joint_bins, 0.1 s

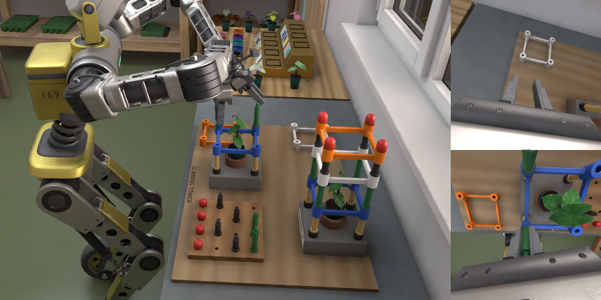R joints 112 28 -106 109 -74 79 -107, 389 -71 178, 1 0 -100, 8 -100 0, 14. L joints 114 30 -127 108 -126 48 -92, 550 102 148, 66 -12 -74, -18 -98 0, 30. Torso joints 326. Base. Camera 221 -1229 854, 13 82 -56, 99 -14 3

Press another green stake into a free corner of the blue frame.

128 128 128 128 128 128 128 69 128 128 128 128 128 128 128 69 128 128 128 128
